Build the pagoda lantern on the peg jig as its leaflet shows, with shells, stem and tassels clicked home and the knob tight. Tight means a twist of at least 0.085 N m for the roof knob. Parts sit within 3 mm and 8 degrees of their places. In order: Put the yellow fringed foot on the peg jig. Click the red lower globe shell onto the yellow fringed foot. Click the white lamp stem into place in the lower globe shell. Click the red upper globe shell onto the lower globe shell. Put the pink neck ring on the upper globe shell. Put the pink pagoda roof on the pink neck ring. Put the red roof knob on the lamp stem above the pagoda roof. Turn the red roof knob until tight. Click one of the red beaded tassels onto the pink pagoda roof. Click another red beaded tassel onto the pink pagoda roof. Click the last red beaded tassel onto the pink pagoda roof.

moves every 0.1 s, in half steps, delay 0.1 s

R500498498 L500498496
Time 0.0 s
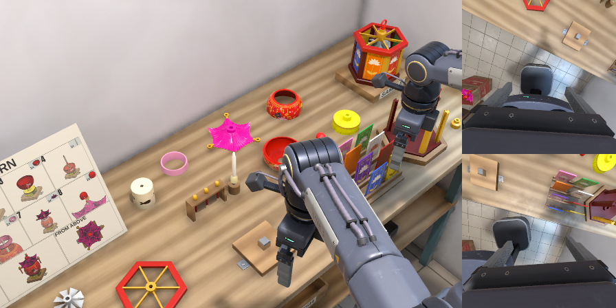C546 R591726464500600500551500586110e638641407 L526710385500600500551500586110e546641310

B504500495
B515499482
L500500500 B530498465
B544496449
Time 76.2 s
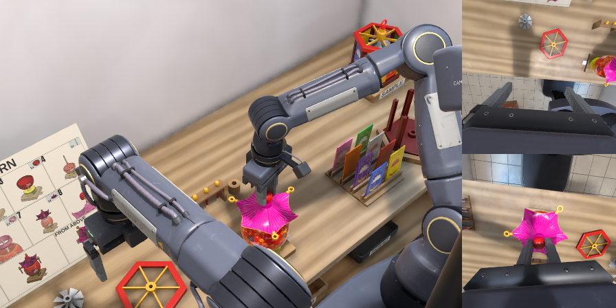C546 R516744445501600500437500422025e588664468 L454710385500600500577500564110e505642326

R500506500
R502508500500500500500
R502510500
R502510500
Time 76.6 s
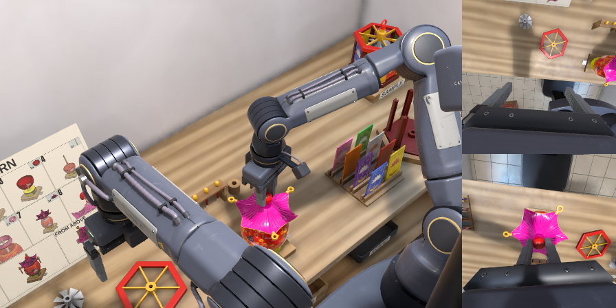C546 R516744445501600500437500422025e587664468 L455709385500600500577500564110e505642326

R502508500
hold
R504506500500500498500
hold
R502498498500500500500
hold
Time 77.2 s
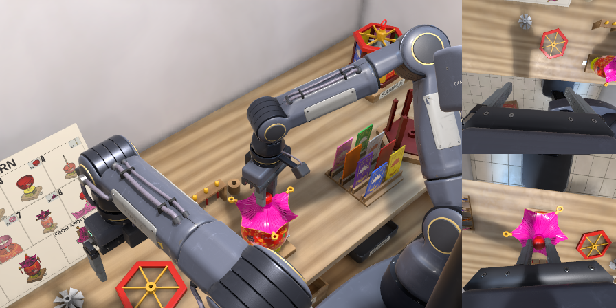C546 R516744445501600499437500422025e587664468 L454710385500600500577500564110e505642327

hold
hold
hold
R502500500500544500500
R502500500500590500500
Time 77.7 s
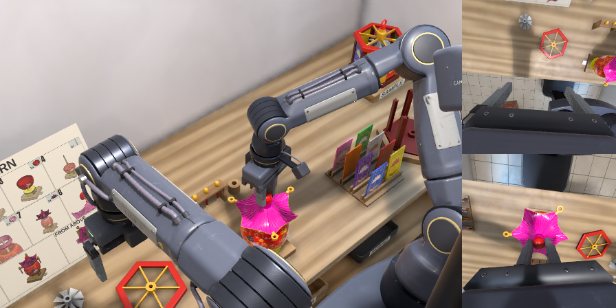C546 R516744445501600499436500423025e587664468 L454710385500600500577500564110e505642326

R502500500500612500500
R500500498500612500500
R500500498500614500500
R500500500500610500500
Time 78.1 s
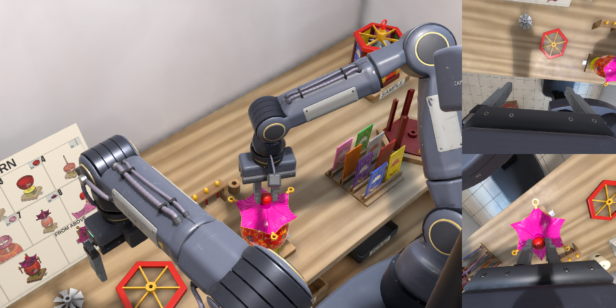C546 R516744445501600499400501492025e587659462 L454710385500600500577500564110e505642326

R502500500500612502500
R502500500502614502500e501482476
R500500498502612500500
R500500500500610500500
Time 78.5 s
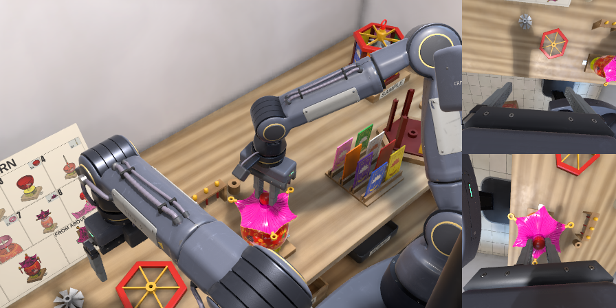C546 R516744445500600499425501567025e587655457 L454710385500600500577500564110e505642327

R500500500500610500500
R502500500502610502500
R502500500502612500500
R502500500500614500500
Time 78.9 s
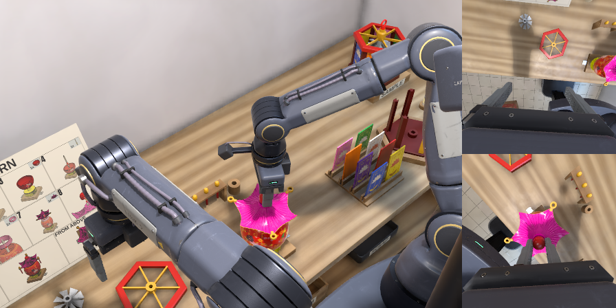C546 R516744445499600500495500600025e586651451 L454710385500600500577500564110e505642327

R502500500500614500500
R502500500502612500500
R502500498502610500500
R500500500500612502500
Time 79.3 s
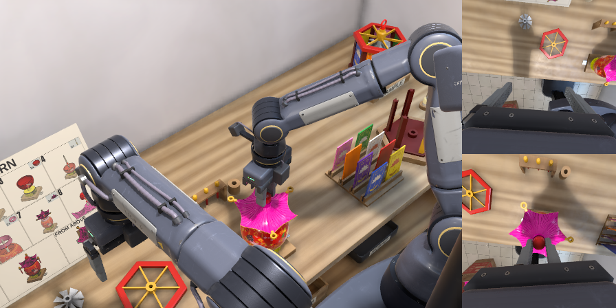C546 R516744445500600501569500572025e585648445 L454710385500600500577500564110e505642327

R502500500500612502500
R502500500500612502500e494494479
R502500498502612502500
R500500498502612502500
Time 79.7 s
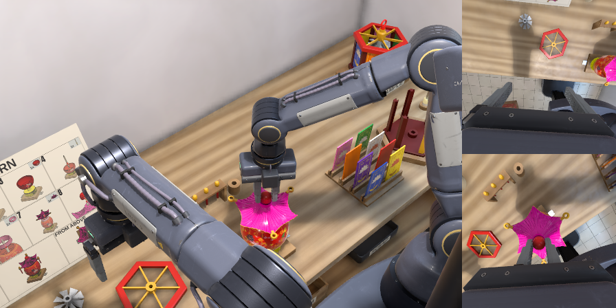C546 R516744445500600501600500500025e583646440 L454710385500600500577500564110e505642327

R500500500500614502500
R500500500500606502515
R502500500500572502509
R502500500502530502500
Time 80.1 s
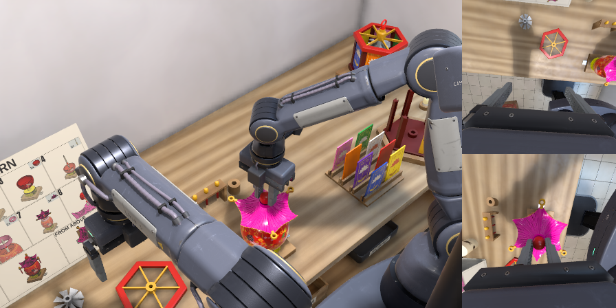C546 R516744445501600500572500431025e581645434 L454710385500600500577500564110e505642327

hold
R502498498500500500500
hold
hold
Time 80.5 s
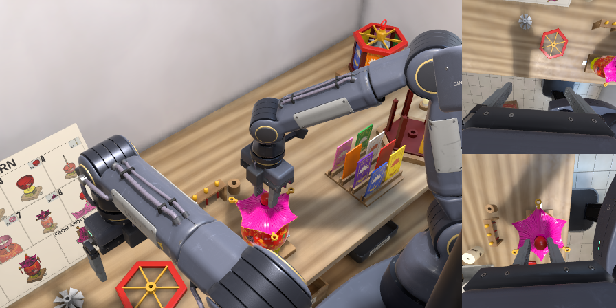C546 R515744445501600501568500426034e581645433 L454710385500600500577500564110e505642326

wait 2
R502500500500454500500
R502500500500410500500
R504498500500390500500
R504498498500388500500
